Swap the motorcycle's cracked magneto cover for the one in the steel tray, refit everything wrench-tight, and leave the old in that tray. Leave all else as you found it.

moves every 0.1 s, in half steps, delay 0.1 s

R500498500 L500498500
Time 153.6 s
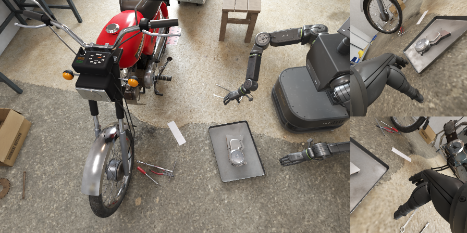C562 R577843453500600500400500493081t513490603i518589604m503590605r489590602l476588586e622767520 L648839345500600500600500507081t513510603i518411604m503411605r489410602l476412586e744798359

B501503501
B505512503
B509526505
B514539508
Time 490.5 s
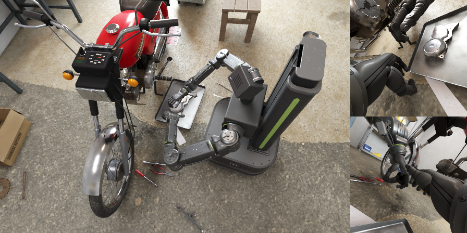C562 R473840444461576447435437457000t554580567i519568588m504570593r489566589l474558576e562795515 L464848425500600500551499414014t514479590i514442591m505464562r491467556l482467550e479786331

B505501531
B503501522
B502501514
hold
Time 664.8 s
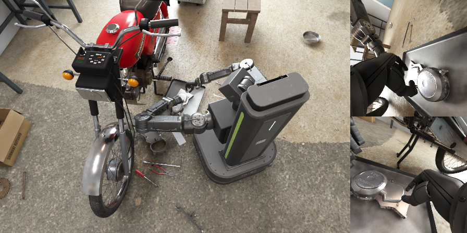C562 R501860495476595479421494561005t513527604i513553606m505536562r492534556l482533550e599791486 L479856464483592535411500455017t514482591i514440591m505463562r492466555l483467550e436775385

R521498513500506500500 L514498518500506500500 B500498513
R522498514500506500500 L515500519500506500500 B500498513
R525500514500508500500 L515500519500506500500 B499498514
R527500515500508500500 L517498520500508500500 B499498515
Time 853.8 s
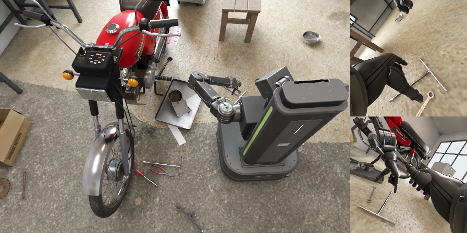C562 R627846486439576524445438556000t554581567i520568588m504571593r489566589l474558577e722790431 L593862493500600500432499426060t512510603i513411604m505463562r491466556l482467550e513782459

R509544524493508478500 L500524516t500486489i500515490
R508558528490508472500 L500528518t500489487i500512487
R497566521485498471500 L500532524t500489491i500509489
R482566511481488476500 L499538528t501489495i501510495
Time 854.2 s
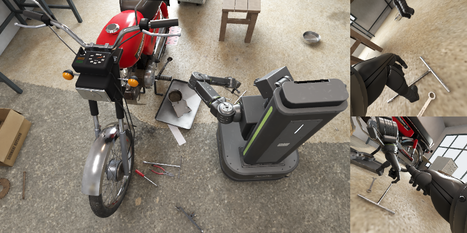C562 R629854490450583523440447561000t554581567i520568588m504571593r489566589l473558577e720792433 L592866496500600499432499426033t513492593i513429594m505463562r491466556l482467550e514784460

R466546505486482488500 L499540528501498498500t501490499i501511499
R455522506493484502500 L499536526t501490500i501511500
R455502511499488513500 L500532521t500497499i501504499r500500499
R460490521505494518500 L498528520t499505500i500501500r500501500
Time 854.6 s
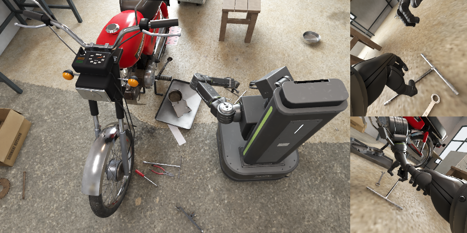C562 R623861491453587512432455558000t554581567i520568588m504571593r489566589l473558577e715796439 L592872500500600499433500426014t514480591i514442592m505463562r491466555l482467550e517788460

R464480535513502525500 L500526518t499503500i500502500
R469472545517510526500 L500524518t500499500
R476474543517514523500 L501524517
R484480534514512515500 L501520514t501495500
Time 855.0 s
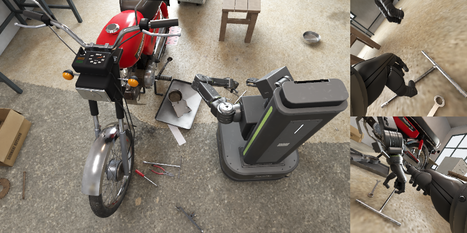C562 R616858497442580517439443555000t554581567i520568588m504571593r489566589l473558577e709815430 L592877504500600500433500426015t514481591i514444592m505463562r491467556l482467550e519791461

R491490519 Lt501490497i502510496m500500499r500499499
R495494509505504504500 Lt500499500i500501500m500500501r500499500
R499498502502502501500 Lt500497499i500503499m499500500
R500498500 Lt500503501i499495502m500500501
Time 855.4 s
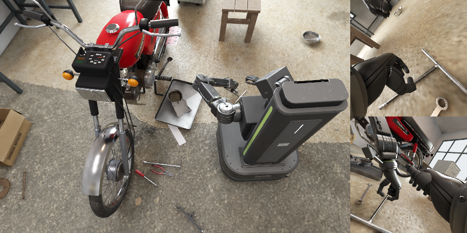C562 R615856500439576523444438555000t554581567i520568588m504571593r489566589l473558577e706821428 L592879505500600500433500426006t514475590i515448590m505464562r491466555l482467550e521792461

hold
hold
hold
L500510500
L500522500
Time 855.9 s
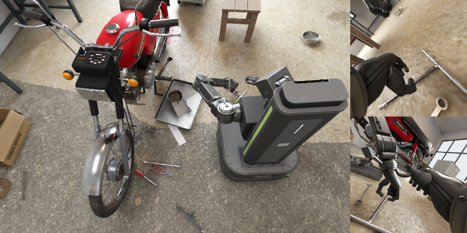C562 R615856500439576524444438555000t554581567i520568588m504571593r489566589l473558577e706821428 L592879505500600500433500426010t514477590i514445592m505464563r491466555l482467550e521792461

L500536500e513520498
L499542502502500501500
R500498500 L500540500
L498532499
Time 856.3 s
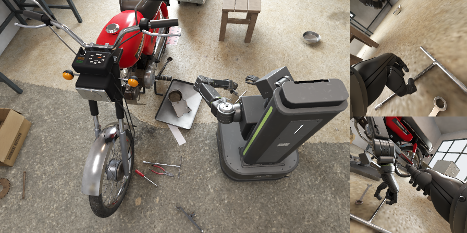C562 R615856500439576524444438555000t554581567i520568588m504571593r489566589l473558577e706821428 L592883505500600500433500426010t514477590i514445592m505464563r491466555l482467550e523796461

L498520499
hold
L500502500
hold
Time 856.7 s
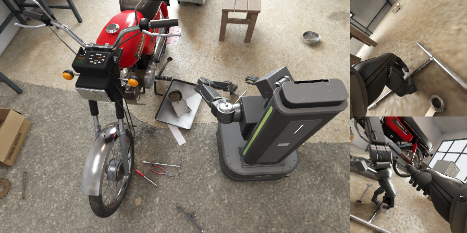C562 R615856501439576524444438555000t554581567i520568588m504571593r489566589l473558577e706821428 L592889505500600500433500426010t514477590i514445592m505464563r491466555l482467550e524799460

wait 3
L500500500
L500502500
L500506500
L501508498
L503510500
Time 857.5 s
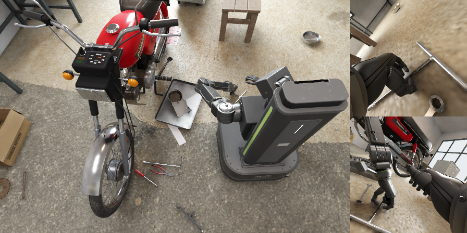C562 R615856501439576524444438555000t554581567i520568588m504571593r489566589l473558577e706821428 L592889505500600500433500426010t514477590i514445592m505464563r491466555l482467550e525799460

L502508501
L502506501
L500506500
Li500499501
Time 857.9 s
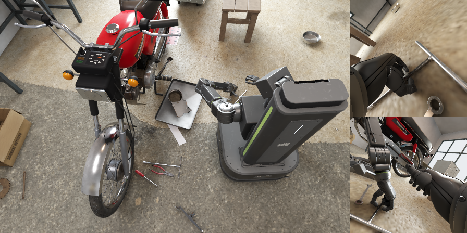C562 R615856501439576524444438555000t554581567i520568588m504571593r489566589l473558577e706821428 L592891505500600500433500426010t514477590i515445591m505464563r491466555l482467550e525800460

L500498500
L498498499t500500501i499498502
hold
hold
Li499498501
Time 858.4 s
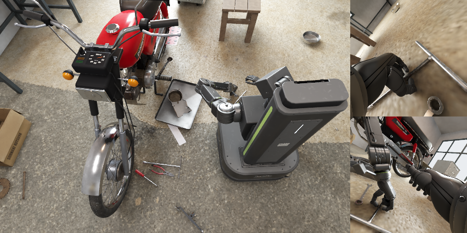C562 R615856501439576524444438555000t554581567i520568588m504571593r489566589l473558577e706821428 L592891505500600500433500426010t514477591i514445591m506464563r491466555l482467550e525800460

Li499497501
Lt500495500i500504501
hold
Li500505500
Li501506500
Lt500503500i501506500
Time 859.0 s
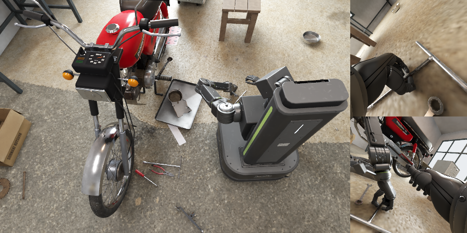C562 R615856501439576524444438555000t554581567i520568588m504571593r489566589l473558577e706821428 L593890505500600500433500426005t514473591i515447592m506464563r491466555l482467550e525800460

Li501505500
Li500505500
Li500505500
Lt500496498i500503498
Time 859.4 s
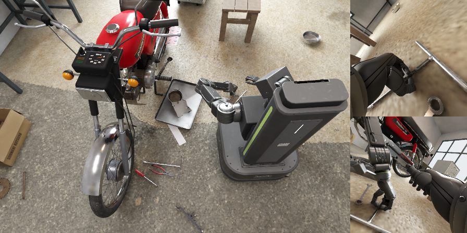C562 R615856501439576524444438555000t554581567i520568588m504571593r489566589l473558577e706821428 L593891505500600500433500426004t514476591i515454592m506464563r491466555l482467550e525800460

Lt502484492i503513491m500500498r500500498l500500499
Lt503475484i505520482m500500497l501500498
L500500500t504474481i506522479r500500498
Lt504475483m500500497r500500498l501500498
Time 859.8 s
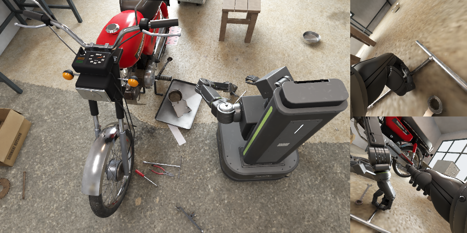C562 R615856501439576524444438555000t554581567i520568588m504571593r489566589l473558577e706821428 L592891505500600500433500426000t515471589i516456590m506463560r491466554l482467548e525800460

L500500500t504474482i506524478m500500497r500500498l500500498
L500502500r500500498
Lm500500497r500500498l500500498
L500502500
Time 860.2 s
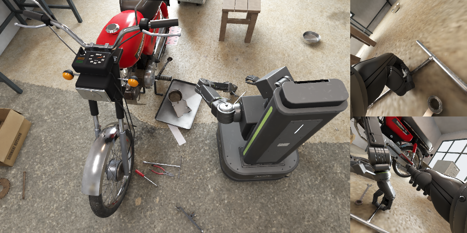C562 R615856501439576524444438555000t554581567i520568588m504571593r489566589l473558577e706821428 L592891505500600500433500426000t514470589i516456591m506463557r492466552l482467546e525801460

Lm500500497r500500498l501499498
L500500500
Lm500500498r500499498l500499498
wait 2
L500496500498500499500m500499499r500499499l500499499
L502492501495498496500
